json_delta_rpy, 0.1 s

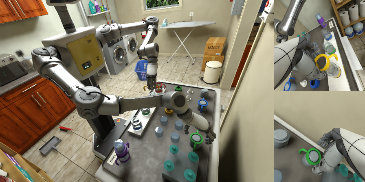R 843 -102 94, 0 0 -100, 100 5 0, 73, tips 11 6 134, 25 95 135, 6 95 135, -11 96 131. L 514 106 174, 0 0 -100, -34 94 0, 52, tips 13 -17 134, 25 -86 136, 6 -85 136, -11 -80 131. Base. Camera 841 -505 658, -48 64 -60, 85 49 -16

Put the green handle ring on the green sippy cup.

{"left": {"position": {"x": -0.1, "y": 0.3, "z": 0.1}, "grip": 0.36}}
